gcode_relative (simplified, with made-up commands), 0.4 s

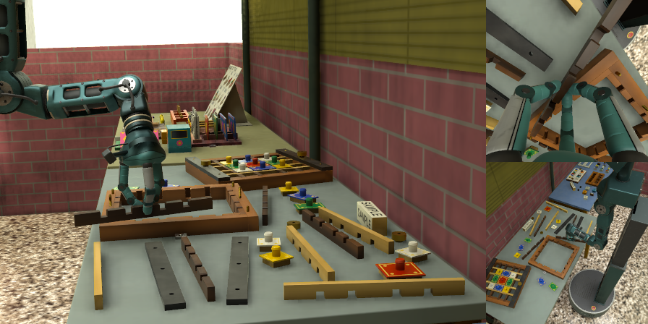R 324 -116 79, 0 0 -100, -20 98 0, 9, tips 0 -19 153, 8 5 150, -8 5 150. Base. Camera 272 -1560 438, 18 97 -19, 98 -19 -3

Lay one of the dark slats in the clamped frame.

G91 G1 X7.9 Y40.1 Z0.7 A0.0 B0.0 C16.3 S0.0
